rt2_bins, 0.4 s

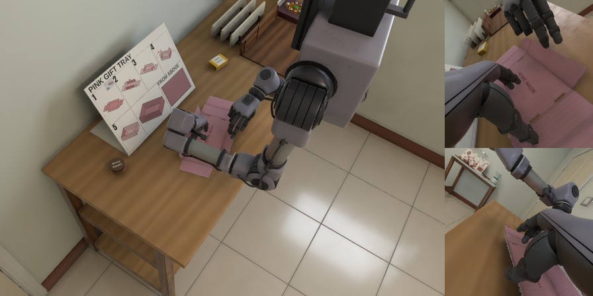R 240 -34 56, 12 46 -88, 23 85 47, 66, tips 15 11 125, 26 101 126, 5 82 125, -11 40 66, -27 38 60. L 364 61 48, 0 5 -100, 2 100 5, 93, tips 15 7 124, 25 -101 125, 5 -101 125, -11 -40 66, -27 -38 59. Base. Camera 10 874 1292, 17 -54 -82, -92 -40 7

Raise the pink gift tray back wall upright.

0 128 128 127 128 128 128 90 128 130 128 127 119 128 128 128 128 128 128 129 128 128 128 128 128 128 128 128 128 9 128 128 128 128 128 128 128 128 128 128 128 128 128 128 128 128 128 128
